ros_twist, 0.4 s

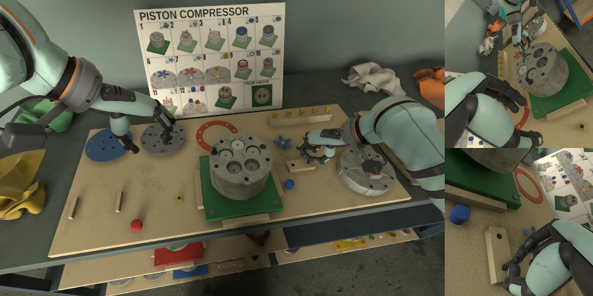R 510 -230 35, 0 0 -100, 60 80 0, 0, tips 15 29 90, 16 45 91, 6 36 54. L 430 114 198, -1 0 -100, -44 90 1, 38, tips 13 -13 105, 18 -64 106, 3 -64 105. Base. Head -1 37. Camera 206 -2 460, 63 -1 -78, -2 -100 0

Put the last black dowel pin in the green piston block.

right_twist: {linear: {x: -0.002, y: 0.014, z: 0.085}, angular: {x: 0.00, y: 0.00, z: 0.00}}
right_gripper: {position: 0.000}
right_thumb: {thumb_x: 0.000, thumb_y: 0.000, thumb_z: 0.000}
right_index: {index_x: 0.001, index_y: -0.003, index_z: 0.000}
right_middle: {middle_x: 0.000, middle_y: 0.003, middle_z: -0.001}
left_twist: {linear: {x: 0.000, y: 0.000, z: 0.000}, angular: {x: 0.00, y: 0.00, z: 0.00}}
left_gripper: {position: 0.039}
left_thumb: {thumb_x: 0.000, thumb_y: 0.000, thumb_z: 0.000}
left_index: {index_x: 0.000, index_y: 0.000, index_z: 0.000}
left_middle: {middle_x: 0.000, middle_y: 0.000, middle_z: 0.000}
cmd_vel: {linear: {x: 0.000, y: 0.000}, angular: {z: 0.000}}
head: {pan: 0.00, tilt: 0.00}
